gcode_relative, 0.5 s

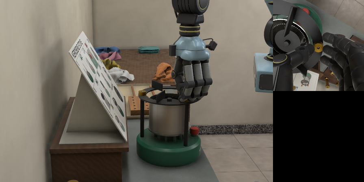R 382 504 1037, 0 0 -100, -68 74 0, 17, tips 0 -21 175, 30 17 177, 0 20 177, -30 16 177. Base. Camera 240 1598 1369, 26 -92 -29, -96 -27 0

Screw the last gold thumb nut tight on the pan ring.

G91 G1 X0.6 Y0.0 Z-0.4 A-0.1 B-0.2 C-48.7 S3.2
M100 (thumb) 0.0 -4.0 2.0
M100 (index) 0.0 0.8 1.1
M100 (middle) 0.0 0.9 1.0
